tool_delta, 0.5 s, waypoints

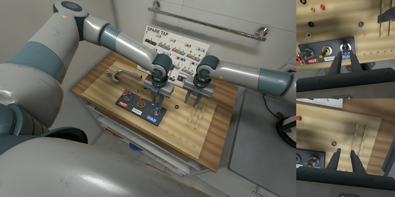R 229 623 383, 0 100 0, 87 0 -50, 37. L 46 607 373, 0 100 0, 87 0 -50, 28. Base. Head 24 56. Camera 738, 0 83 55, 100 0 0

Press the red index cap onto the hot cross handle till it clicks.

R500498503 L591466500500500500504 B500500500
